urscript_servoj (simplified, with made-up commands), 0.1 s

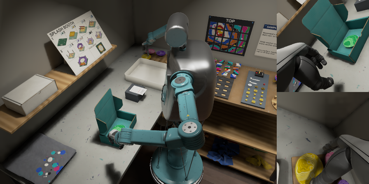R joints 61 94 -93 78 56 -35 76, 322 -733 87, 0 0 -100, 46 -89 0, 96, tips 15 -12 123, 21 104 125, 4 106 125. L joints 77 100 -90 113 116 -39 -44, 371 419 183, 7 -6 -100, -76 64 -9, 36, tips 15 -21 124, 21 -72 125, 4 -72 125. Torso joints 390. Base. Camera 134 1107 1129, 12 -76 -64, -99 -11 -5
right: servoj([1.0628, 1.6457, -1.6201, 1.3677, 0.9828, -0.6175, 1.3205])
right: rq_move(0)
right: set_thumb([0.015, -0.012, 0.123])
right: set_index([0.021, 0.104, 0.125])
right: set_middle([0.004, 0.106, 0.125])
left: servoj([1.3459, 1.7487, -1.5659, 1.9703, 2.0197, -0.6727, -0.7746])
left: rq_move(159)
left: set_thumb([0.015, -0.021, 0.124])
left: set_index([0.021, -0.072, 0.125])
left: set_middle([0.004, -0.072, 0.125])
set_torso([0.390])
set_base([0.000, 0.000, 0.0000])

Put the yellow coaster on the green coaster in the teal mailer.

right: servoj([1.0419, 1.6217, -1.6400, 1.3480, 0.9470, -0.5874, 1.3693])
right: set_index([0.021, 0.106, 0.124])
left: set_index([0.021, -0.073, 0.126])
